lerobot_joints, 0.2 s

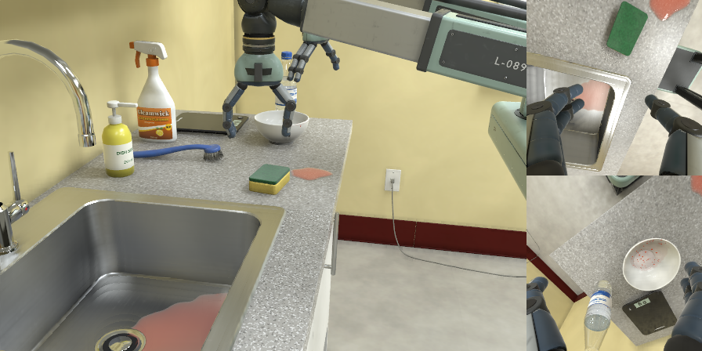R joints 28 101 192 0 -101 -89, 577 -456 1084, 0 0 -100, 50 87 -1, 126, tips 0 -96 131, 12 95 133, -12 95 133. L joints -14 100 184 0 -100 25, 629 30 1075, 0 0 -100, -98 -19 0, 87, tips 0 53 146, 12 -51 147, -12 -51 147. Torso joints 701. Camera 410 1009 1383, 19 -91 -37, -98 -21 0
{"right_j1.pos": 28.4, "right_j2.pos": 101.2, "right_j3.pos": 191.8, "right_j4.pos": -0.3, "right_j5.pos": -101.3, "right_j6.pos": -88.5, "right_grip.pos": 100, "right_thumb_x.pos": 0.0, "right_thumb_y.pos": -95.8, "right_thumb_z.pos": 130.6, "right_index_x.pos": 11.5, "right_index_y.pos": 95.3, "right_index_z.pos": 132.9, "right_middle_x.pos": -11.5, "right_middle_y.pos": 95.5, "right_middle_z.pos": 132.8, "left_j1.pos": -13.6, "left_j2.pos": 100.4, "left_j3.pos": 184.4, "left_j4.pos": -0.1, "left_j5.pos": -100.3, "left_j6.pos": 24.7, "left_grip.pos": 69, "left_thumb_x.pos": 0.0, "left_thumb_y.pos": 53.0, "left_thumb_z.pos": 145.6, "left_index_x.pos": 11.5, "left_index_y.pos": -51.4, "left_index_z.pos": 146.8, "left_middle_x.pos": -11.5, "left_middle_y.pos": -51.4, "left_middle_z.pos": 146.8, "t1.pos": 700.7}

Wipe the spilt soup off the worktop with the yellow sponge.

{"right_j1.pos": 28.3, "right_j2.pos": 101.2, "right_j3.pos": 192.0, "right_j4.pos": -0.3, "right_j5.pos": -101.3, "right_j6.pos": -88.5, "right_grip.pos": 100, "right_thumb_x.pos": 0.0, "right_thumb_y.pos": -95.7, "right_thumb_z.pos": 130.7, "right_index_x.pos": 11.5, "right_index_y.pos": 96.5, "right_index_z.pos": 132.1, "right_middle_x.pos": -11.5, "right_middle_y.pos": 96.0, "right_middle_z.pos": 132.3, "left_j1.pos": -19.5, "left_j2.pos": 97.6, "left_j3.pos": 197.7, "left_j4.pos": -0.1, "left_j5.pos": -97.5, "left_j6.pos": 18.1, "left_grip.pos": 70, "left_thumb_x.pos": 0.0, "left_thumb_y.pos": 53.2, "left_thumb_z.pos": 145.6, "left_index_x.pos": 11.5, "left_index_y.pos": -52.4, "left_index_z.pos": 146.8, "left_middle_x.pos": -11.5, "left_middle_y.pos": -52.4, "left_middle_z.pos": 146.8, "t1.pos": 700.6}
